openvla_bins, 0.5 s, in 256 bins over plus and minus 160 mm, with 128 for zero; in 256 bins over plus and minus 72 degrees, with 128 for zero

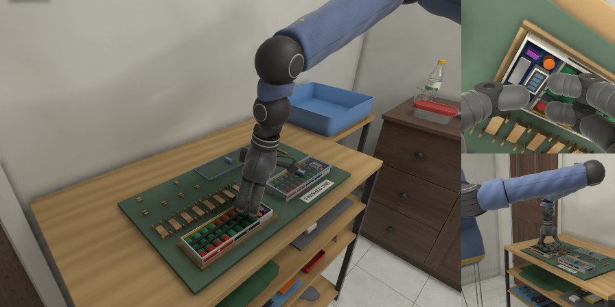R 53 130 716, -12 83 54, -35 47 -81, 15, tips 0 -20 159, 15 18 160, -15 18 160. Base. Camera 520, 1 -87 -50

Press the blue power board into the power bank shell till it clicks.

125 128 127 126 56 110 26 128 128 128 128 128 128 128 128 128 128 128 128
